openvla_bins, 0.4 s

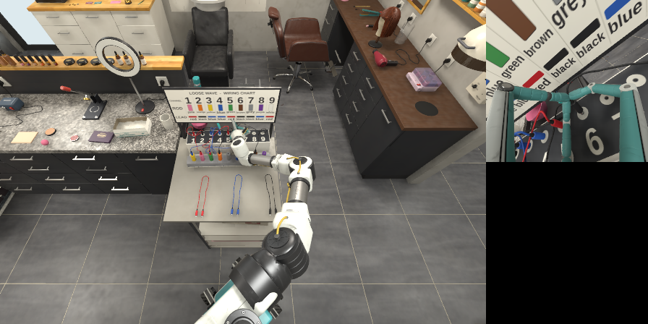R -40 -234 1336, -8 -55 83, 35 76 54, 0, tips 0 0 166, 8 6 167, -6 3 166. Base. Head -42 57. Camera 2043, 0 -53 -85

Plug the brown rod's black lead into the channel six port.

126 134 124 128 123 136 11 128 130 127 126 126 126 130 127 126 128 128 128 128 128
